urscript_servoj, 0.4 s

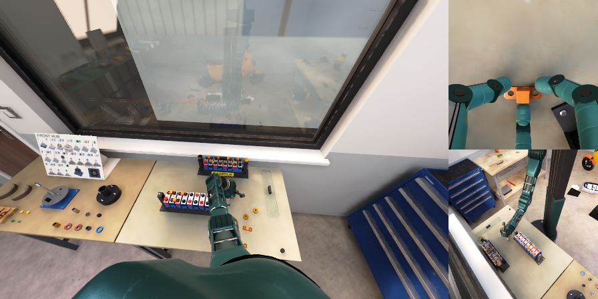R joints -45 29 48 -44 -73 -96, 458 257 868, 0 -9 -100, -87 49 -4, 34, tips 0 -25 153, 22 13 152, -22 13 153. Torso joints 835. Base. Head 34 46. Camera 97 46 1731, 57 39 -72, 56 -83 0
servoj([-0.7780, 0.5076, 0.8391, -0.7672, -1.2741, -1.6762])
rq_move(196)
set_thumb([0.000, -0.025, 0.153])
set_index([0.022, 0.013, 0.152])
set_middle([-0.022, 0.013, 0.153])
set_torso([0.835])
set_base([0.000, 0.000, 0.0000])
set_head([0.5991, 0.8011])

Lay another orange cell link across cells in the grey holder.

servoj([-0.7779, 0.5137, 0.8156, -0.7715, -1.2610, -1.6630])
rq_move(203)
set_thumb([0.000, -0.021, 0.153])
set_index([0.020, 0.012, 0.152])
set_middle([-0.019, 0.011, 0.152])
set_base([0.000, 0.000, -0.0001])
